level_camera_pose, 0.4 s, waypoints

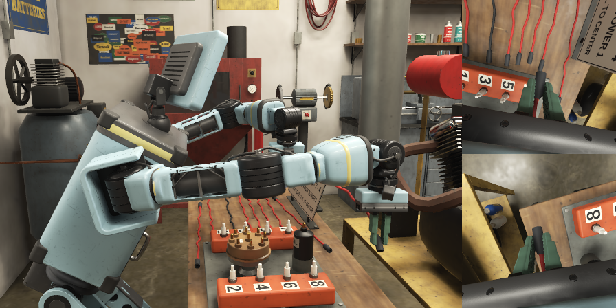R 355 426 947, -2 99 -10, -100 -3 -4, 15. L 180 393 1380, -2 100 9, 99 1 12, 14. Base. Camera 1407, 0 22 98, 100 1 0
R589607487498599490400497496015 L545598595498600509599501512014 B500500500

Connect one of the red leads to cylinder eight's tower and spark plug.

R573606489495594534400497492000 L534598562503594466599501511000
